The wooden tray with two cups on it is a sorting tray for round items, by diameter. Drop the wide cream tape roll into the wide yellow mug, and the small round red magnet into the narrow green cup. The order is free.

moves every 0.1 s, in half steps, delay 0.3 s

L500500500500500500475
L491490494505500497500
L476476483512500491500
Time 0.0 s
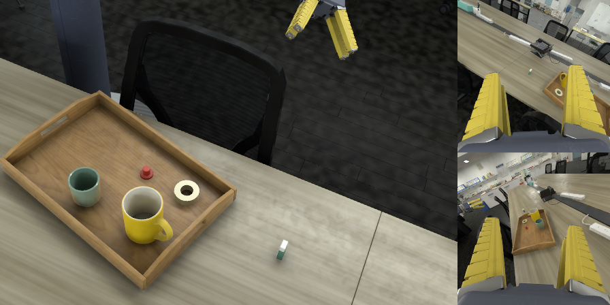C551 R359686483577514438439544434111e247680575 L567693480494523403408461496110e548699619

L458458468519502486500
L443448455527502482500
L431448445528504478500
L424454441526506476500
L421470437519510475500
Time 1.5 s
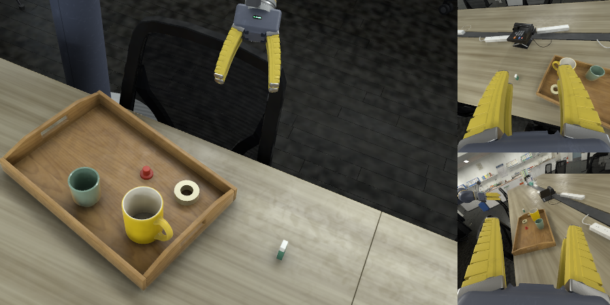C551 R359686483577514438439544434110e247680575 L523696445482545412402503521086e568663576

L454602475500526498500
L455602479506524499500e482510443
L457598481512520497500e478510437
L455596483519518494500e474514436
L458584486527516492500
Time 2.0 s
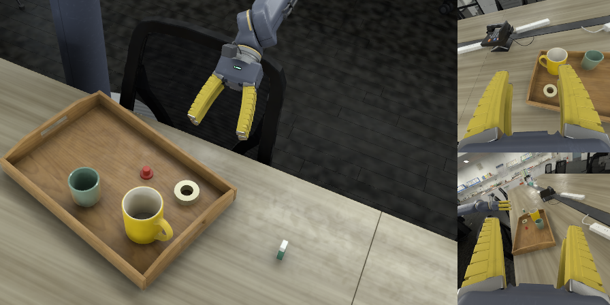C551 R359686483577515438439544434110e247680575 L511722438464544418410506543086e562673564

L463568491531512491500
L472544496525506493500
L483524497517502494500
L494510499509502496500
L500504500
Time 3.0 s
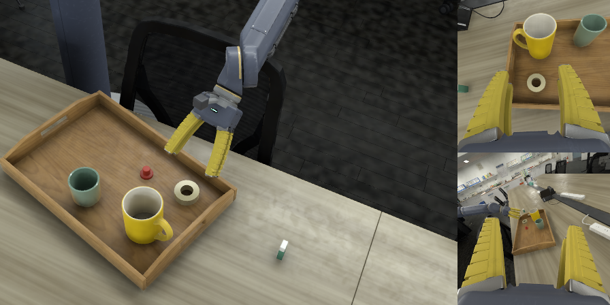C551 R359686483577514438439544434110e247680575 L500744435459565436416500555086e554677549

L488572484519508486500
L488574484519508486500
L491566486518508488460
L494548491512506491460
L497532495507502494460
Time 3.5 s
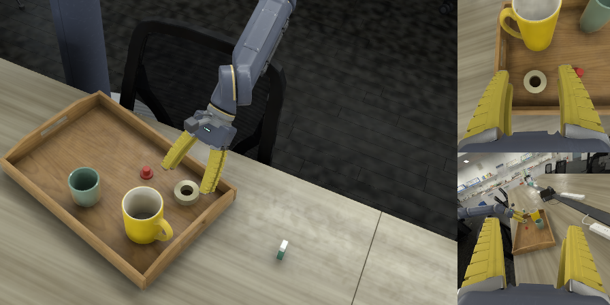C551 R359686483577514438439544434110e247680575 L497759431461576448420500560086e545684539

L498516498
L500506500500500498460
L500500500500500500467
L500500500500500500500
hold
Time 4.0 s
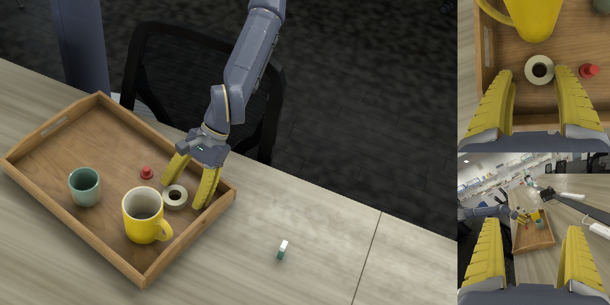C551 R359686483577514438439544434110e247680575 L496767430464581454422500562062e540686534

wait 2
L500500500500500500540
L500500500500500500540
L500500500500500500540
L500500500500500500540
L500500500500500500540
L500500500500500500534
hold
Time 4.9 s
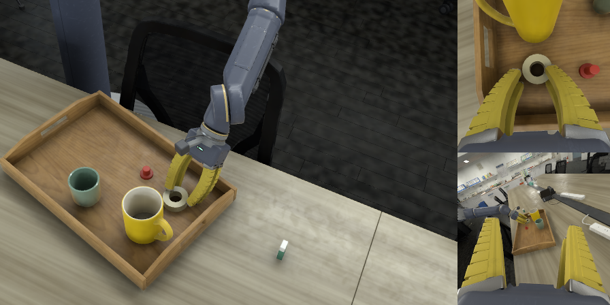C551 R359686483577514438439544434110e247680575 L496767430464581454422500562046e540686534

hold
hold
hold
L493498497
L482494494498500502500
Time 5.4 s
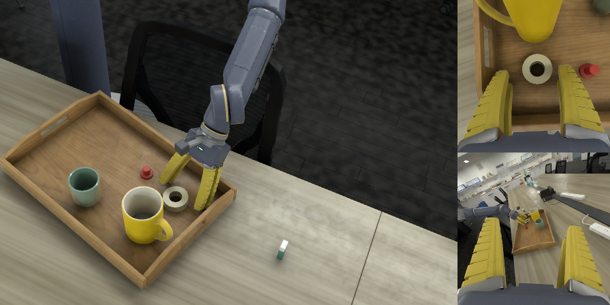C551 R359686483577514438439544434110e247680575 L496767430464581454422500562086e540686534

L473494487497500503500
L472498482497500503500
L475502481497500503460
L486504484498500500460
L494504491498500500460
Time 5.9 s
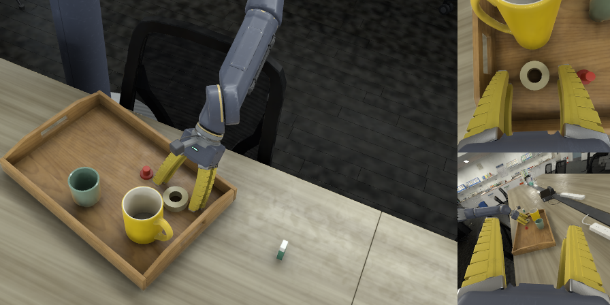C551 R359686483577514438439544434110e247680575 L492766428462580453422500562086e538688532

L497502497
L500500500500500500460
L500498500500500500467
hold
hold
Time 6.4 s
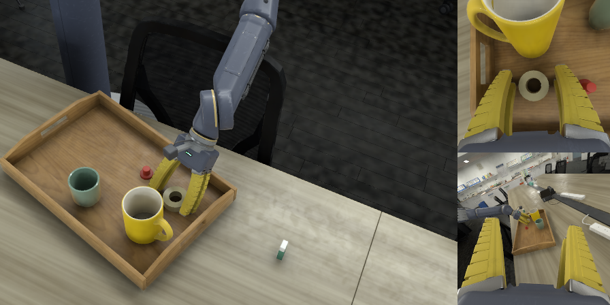C551 R359686483577514438439544434110e247680575 L490767425462579452422500562062e536689531

hold
L506484509
L514460517
L516428517498496500500
L508406510498494502500
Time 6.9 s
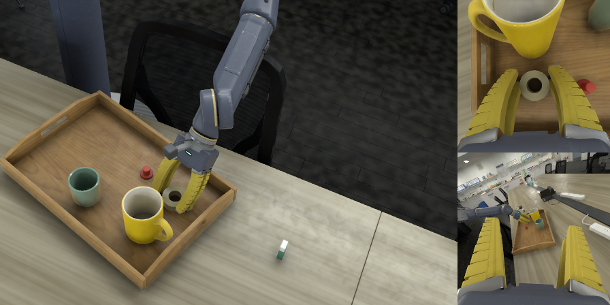C551 R359686483577514438439544434110e247680575 L490765426462579452422500562054e537688531

L497394497498492502500
L486398481498492502500
L467410460498492502500
L453428443498492502500
L441460427497492503500
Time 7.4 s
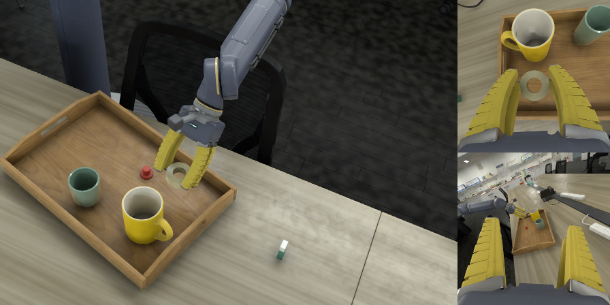C551 R359686483577514438439544434110e247680575 L491742427464578448418500557054e546677534

L438492421496492501500
L447524436498492500500
L464540455498494500500
L480538476
L492526490
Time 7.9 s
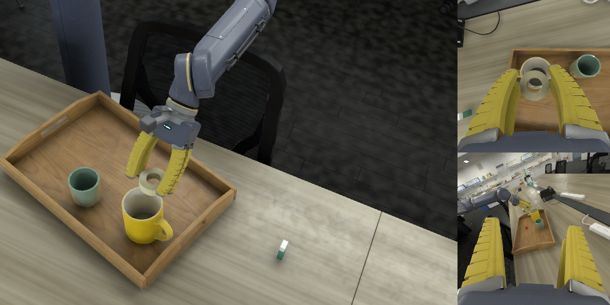C551 R359686483577514438439544434110e247680575 L477734409466576445414500552054e533678520

L500514498
L500506500
hold
hold
L500500500500500500516
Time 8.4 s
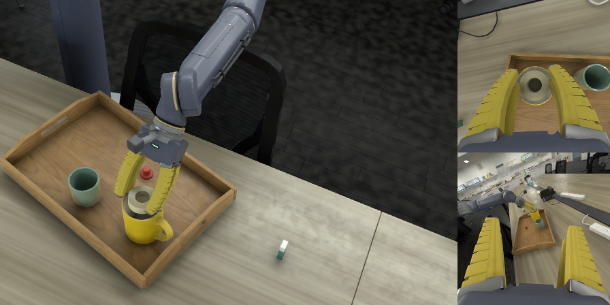C551 R359686483577514438439544434110e247680575 L474740406467576444414500550054e528682518

hold
hold
hold
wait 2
L499498504500500500475
L500492520502502500500
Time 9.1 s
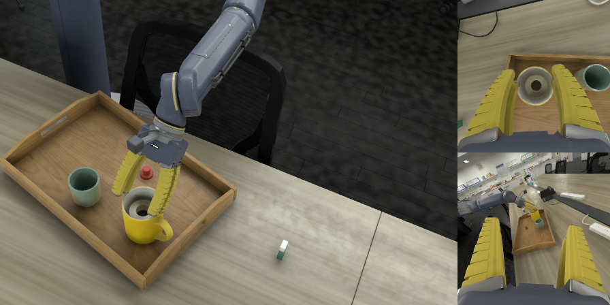C551 R359686483577514438439544434110e247680575 L474740406467576444414500550072e528682518

L501484543502504498500
L501484573503508497500
L500490596507512496500
L500506606509514496500
L500522606507514494500
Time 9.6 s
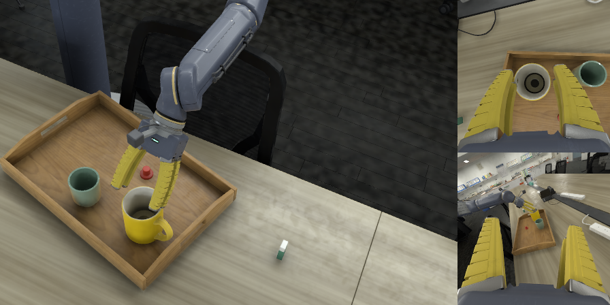C551 R359686483577514438439544434110e247680575 L474737412467576445415501552067e535680522

L499544602507512496500
L501558590509512496500
L500566566507510496500
L498564539505508497500
L498548519
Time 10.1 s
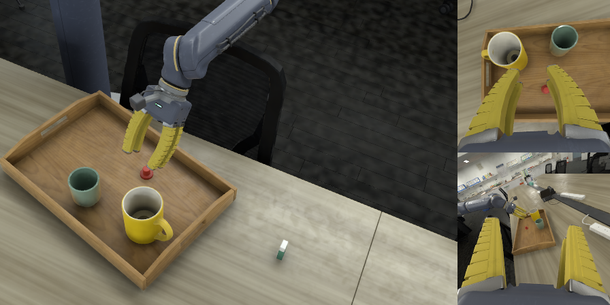C551 R359686483577514438439544434110e247680575 L474743439465581453421501561048e546678536

L499530506
L500512502
hold
hold
L496516493
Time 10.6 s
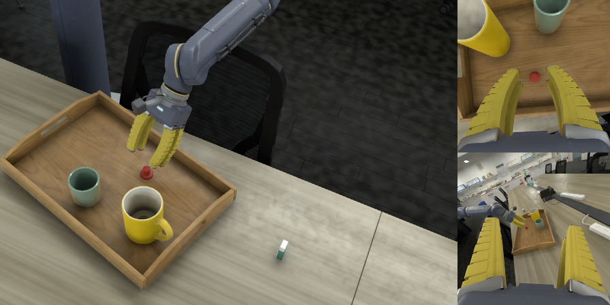C551 R359685483577514438439544434110e247680575 L474755447464583457424500565048e546682538

L489534486
L486546484
L487546488500500500460e477522487
L492536491498500500460
L497522495498500500460
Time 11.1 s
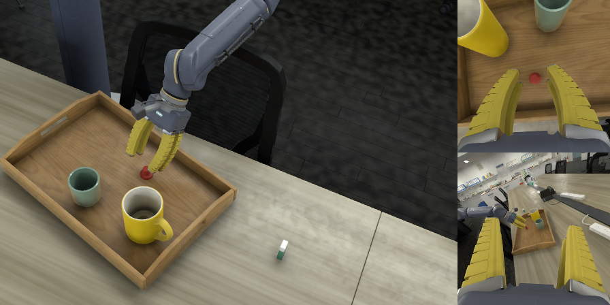C551 R359686483577514438439544434110e247680575 L473760445464583458424500565048e542685536

L500510500
L500504500500500500467
hold
hold
hold
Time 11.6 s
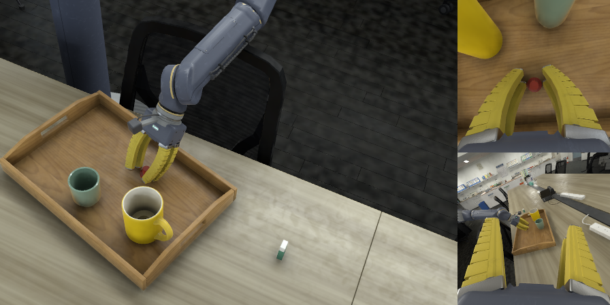C551 R359686483577514438439544434110e247680575 L471766443464583457424500565020e540688535

hold
hold
hold
L498480498
L493454495
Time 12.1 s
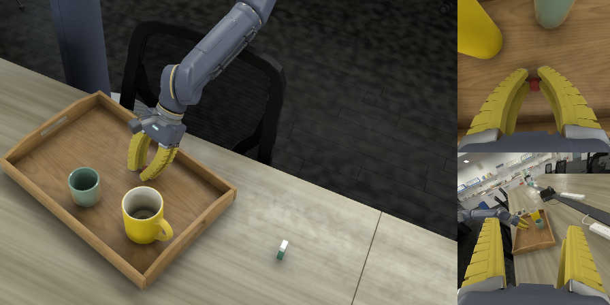C551 R359686483577514438439544434110e247680575 L471766443464583457424500565015e540688535

L476428485
L460416476498500502500
L441418463497500505500
L427432456495500505500
L415454449495500503500
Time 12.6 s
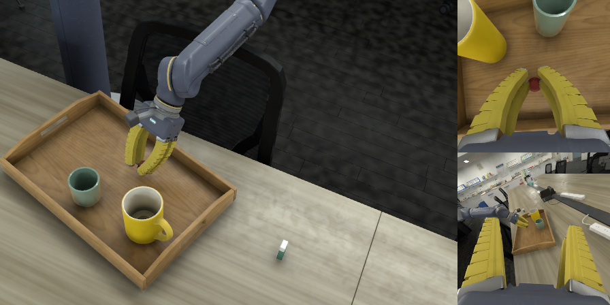C551 R359686483577514438439544434110e247680575 L468756441464583457424500565015e541684532

L413474447495500503500
L423498453
L437514462
L458518476
L479514488498500500500
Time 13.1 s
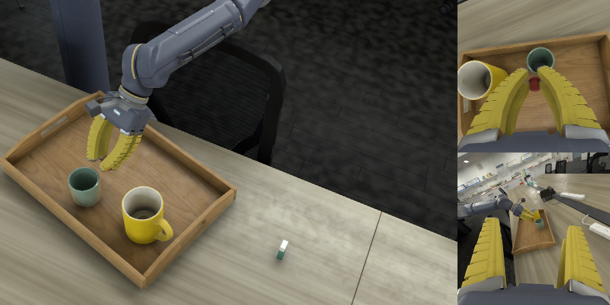C551 R359686483577514438439544434110e247680575 L448742429461580454424500565015e527686519

L493508495
hold
hold
hold
L500500500500500500514
